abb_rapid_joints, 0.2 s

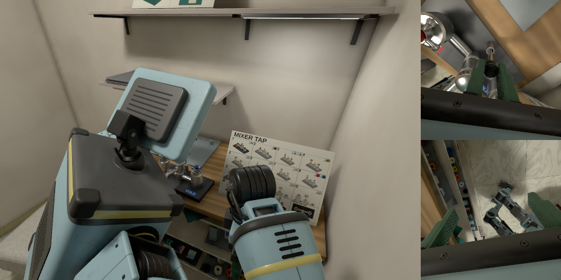R joints 155 72 -81 135 -52 110 -59, 297 -302 218, 0 0 -100, -77 -63 0, 110. L joints 136 56 -82 125 -73 102 -43, 404 239 150, 2 0 -100, 92 -40 2, 19. Torso joints 337. Base. Camera 80 -499 687, 46 73 -51, 85 -52 1
T_ROB_R: MoveAbsJ [155.4,72.1,-81.4,134.8,-52.2,109.8,-58.9], vmax, fine, tool0;
T_ROB_R: g_MoveTo 110.0;
T_ROB_L: MoveAbsJ [136.2,56.4,-81.6,124.8,-72.6,101.6,-42.7], vmax, fine, tool0;
T_ROB_L: g_MoveTo 19.3;
Set_torso [336.8];
Set_base [0.0,0.0,0.0];

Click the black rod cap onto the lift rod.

T_ROB_R: MoveAbsJ [155.5,71.7,-81.4,134.4,-52.2,109.9,-58.8], vmax, fine, tool0;
T_ROB_L: MoveAbsJ [134.8,56.7,-82.6,125.3,-73.7,100.7,-43.0], vmax, fine, tool0;
T_ROB_L: g_MoveTo 8.2;
Set_torso [335.8];
Set_base [0.0,-0.1,0.0];
